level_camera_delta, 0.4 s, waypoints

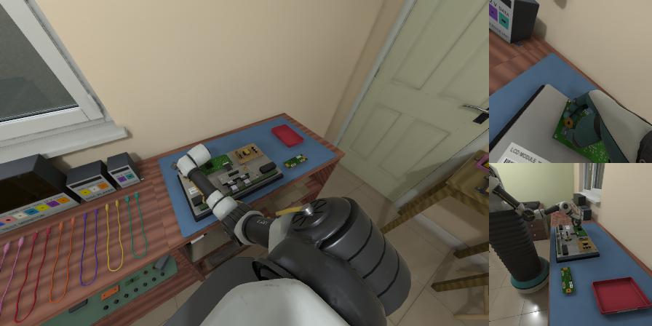R -240 639 549, 0 100 -1, -51 0 86, 14, tips 15 32 124, 24 61 125, 6 62 125, -10 43 55, -22 42 51. Base. Head -46 46. Camera 713, 0 72 69, 100 -1 0

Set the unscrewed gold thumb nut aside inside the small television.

R500500500500500500507t500495500i500505500m500504500r500499501l501500500 B500500500
